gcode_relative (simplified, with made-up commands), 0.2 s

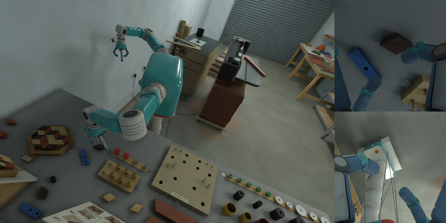R 391 -310 241, 1 0 -100, -93 -37 -1, 40, tips 0 -27 112, 97 0 108, 0 27 111, -96 0 109. L 301 448 83, 1 1 -100, -54 -84 -1, 40, tips 0 27 111, 95 0 110, 0 -27 111, -96 0 109. Base. Camera -1 1001 893, -6 -75 -66, -98 -9 19

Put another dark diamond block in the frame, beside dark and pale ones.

T2 G91 G1 X-9.2 Y-2.6 Z-32.9 A0.0 B0.0 C-1.3 S40.6
